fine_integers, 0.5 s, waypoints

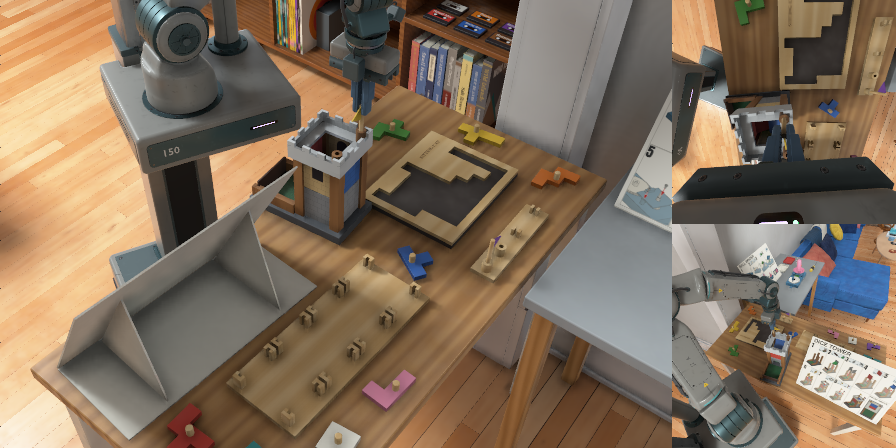R 406 232 260, 2 -2 -100, 86 51 0, 7. Base. Camera 1383 -311 1079, -63 32 -71, 44 90 1
40578,23177,26010,15411,27121,-113,666,0,0,0

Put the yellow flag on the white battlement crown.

40587,23192,25599,15208,27136,-117,2366,0,8,0
